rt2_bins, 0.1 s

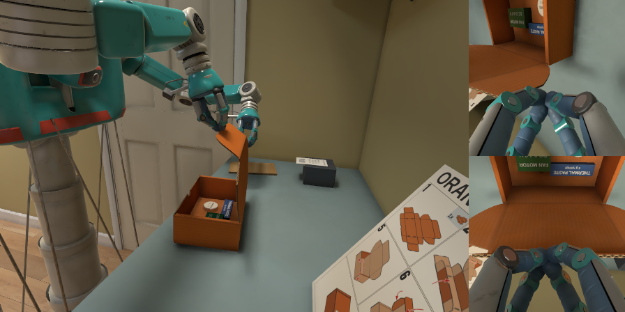R 475 9 268, 35 3 -94, 61 75 25, 0, tips 0 -7 121, 7 0 122, 0 2 120, -8 0 122. L 513 241 172, 6 -71 -70, -73 45 -51, 0, tips 0 6 122, 8 0 123, 0 -6 123, -8 0 124. Base. Camera 605 -529 373, -16 94 -30, 98 18 2

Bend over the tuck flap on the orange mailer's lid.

0 123 128 120 128 128 128 255 128 128 128 128 128 128 128 127 128 129 128 128 128 128 128 128 128 128 255 128 128 128 128 128 128 128 128 128 128 128 128 128 128 128
